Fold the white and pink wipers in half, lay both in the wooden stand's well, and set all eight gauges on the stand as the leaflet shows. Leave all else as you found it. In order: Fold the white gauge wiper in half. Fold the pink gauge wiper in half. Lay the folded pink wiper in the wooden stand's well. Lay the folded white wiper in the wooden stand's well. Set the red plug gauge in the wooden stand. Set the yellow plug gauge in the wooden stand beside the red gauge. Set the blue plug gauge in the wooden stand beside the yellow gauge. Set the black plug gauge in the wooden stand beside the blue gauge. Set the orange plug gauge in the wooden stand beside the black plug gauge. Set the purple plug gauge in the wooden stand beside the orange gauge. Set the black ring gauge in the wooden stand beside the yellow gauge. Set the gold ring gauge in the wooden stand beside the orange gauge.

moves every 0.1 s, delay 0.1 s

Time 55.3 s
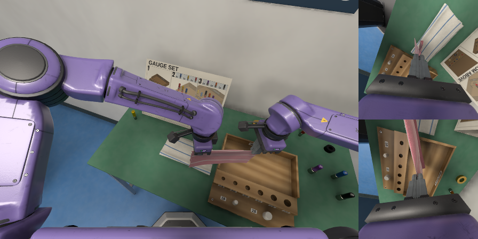C554 R569632310500600500498500600002e632563255 L518632309500600501498499600003e442542302 E500554

L502500499 B495500427
L501499499500501500500 B495500424
R500499499 B494500424
B494500429
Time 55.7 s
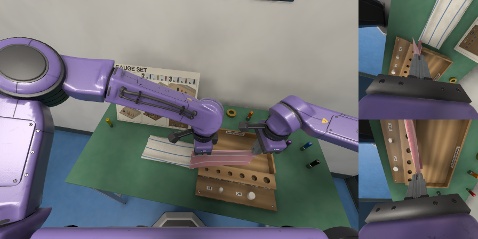C554 R569632310500600500498500600002e630563259 L517632309500600501498499600003e439542301 E500554

B495500438
B497500451
R499500501 B498500466
R498500502 L498501501 B499500483
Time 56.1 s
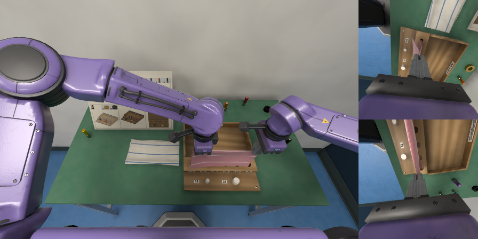C554 R569632310499600500498500600002e630563257 L517631309500600501498499600003e440542302 E500554

R498500502500500500500 L497501501
R498500501
hold
R499500500
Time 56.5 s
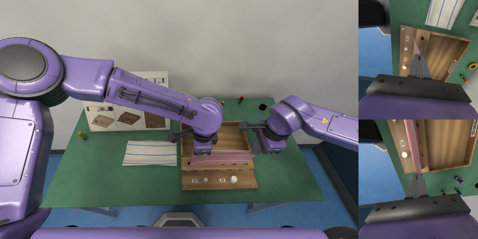C554 R569632310500600500498500600002e631563255 L517632309500600501498499600003e441542302 E500554

hold
hold
hold
hold
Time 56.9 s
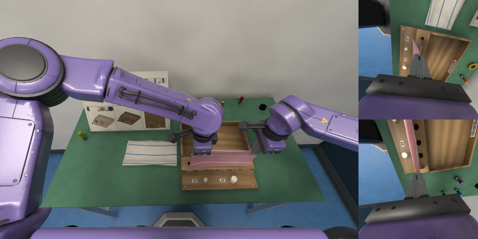C554 R569632310499600500498500600002e631563255 L517632309500600501498499600003e441542303 E500554

hold
hold
hold
hold
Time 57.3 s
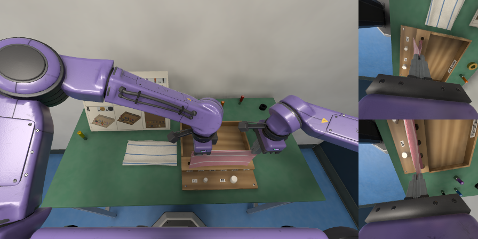C554 R569632310499600500498500600002e631563255 L517632309500600501498499600003e441542303 E500554

hold
hold
hold
hold
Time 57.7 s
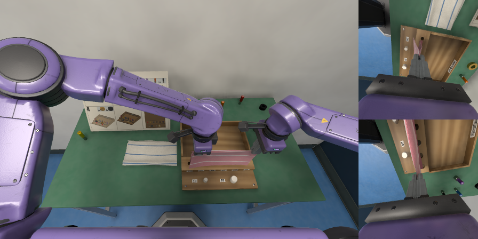C554 R569632310499600500498500600002e631563255 L517632309500600501498499600003e441542303 E500554

hold
hold
hold
hold
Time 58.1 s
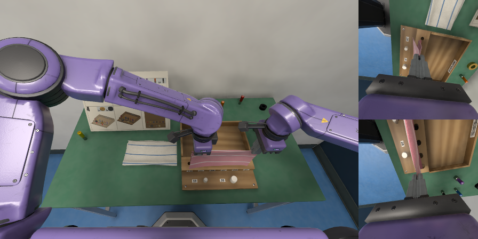C554 R569632310499600500498500600002e631563255 L517632309500600501498499600003e441542303 E500554

hold
hold
hold
hold
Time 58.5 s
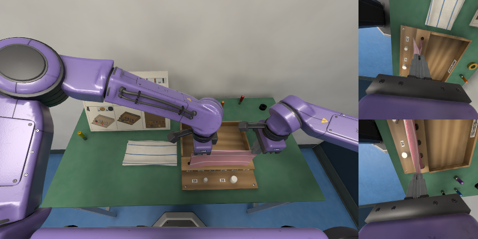C554 R569632310499600500498500600002e631563255 L517632309500600501498499600003e441542303 E500554

hold
hold
hold
hold
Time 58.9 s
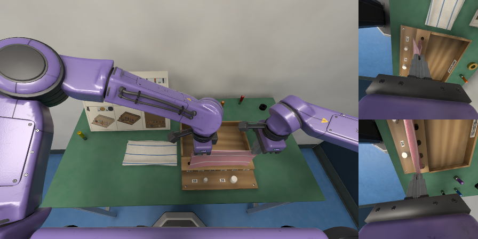C554 R569632310499600500498500600002e631563255 L517632309500600501498499600003e441542303 E500554

hold
R500501500 L500501500
R500505501 L500505501
R500511503 L500512503
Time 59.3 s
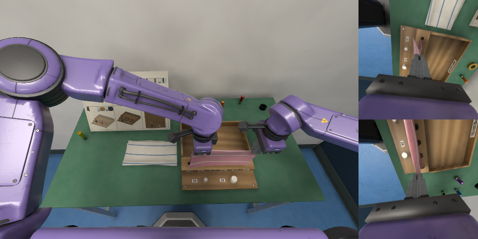C554 R569632310499600500498500600002e631563255 L517632309500600501498499600003e441542303 E500554

R500522509 L500522509
R500531516 L499532516
R500538527 L499538527e506529511
R499539536 L499539537
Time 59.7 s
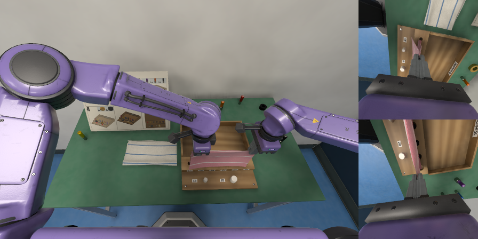C554 R569638313500600500498500600002e630562259 L517638312500600500498500600003e442545304 E500554

R499538545 L498538546500500500500
R499535551 L498535551
R499534553501500500500 L497534552e507538508
R499534552 L498534551
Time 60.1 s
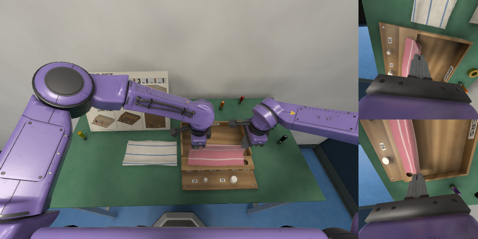C554 R569650326500600499498501600002e624561271 L517650325500600499498501600003e444555307 E500554

R498535548 L498535548
R498535545 L498536545
R499535541 L498535541
R500533538 L498534537
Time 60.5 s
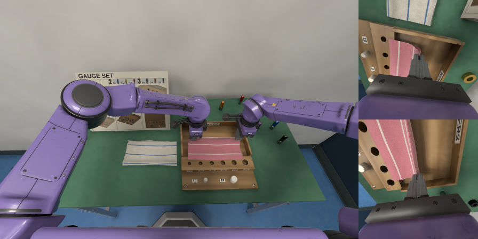C554 R568661341500600499498501600002e616563284 L517661340500600499498501600003e448567309 E500554

R500530533 L499530533
R499525529 L499526528
R500519521 L499519521
R500512515 L499512515
